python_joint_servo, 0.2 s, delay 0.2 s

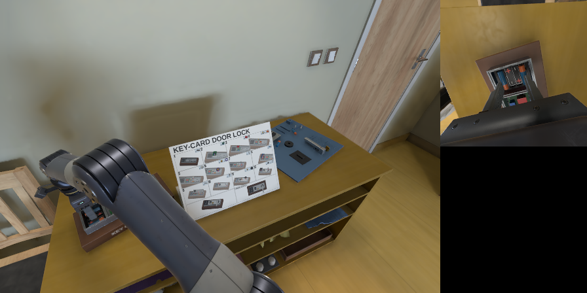R joints -25 60 50 0 70 -70, 610 253 98, 0 0 -100, 100 8 0, 45. Torso joints 478. Base. Camera 13 107 734, 64 -43 -64, -55 -83 0
arm.servo_j([-0.430, 1.039, 0.876, 0.000, 1.228, -1.222])
arm.gripper.move(0.045)
torso.move(0.478)
base.move(0.000, 0.000, 0.000)

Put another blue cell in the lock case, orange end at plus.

arm.servo_j([-0.431, 1.070, 0.889, 0.000, 1.186, -1.221])
